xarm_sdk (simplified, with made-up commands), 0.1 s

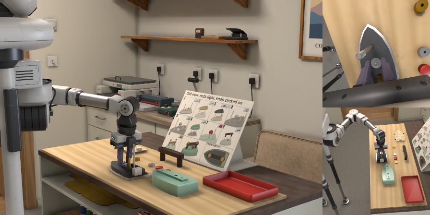R 628 74 49, -1 16 -99, 100 0 -1, 25. Base. Camera -355 -1483 580, 59 79 -17, 80 -60 0
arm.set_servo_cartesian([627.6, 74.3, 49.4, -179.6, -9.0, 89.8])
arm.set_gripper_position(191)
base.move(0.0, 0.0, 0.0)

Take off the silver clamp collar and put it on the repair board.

arm.set_servo_cartesian([627.6, 74.3, 64.4, -179.6, -9.0, 89.9])
arm.set_gripper_position(124)
base.move(0.0, -0.1, 0.0)
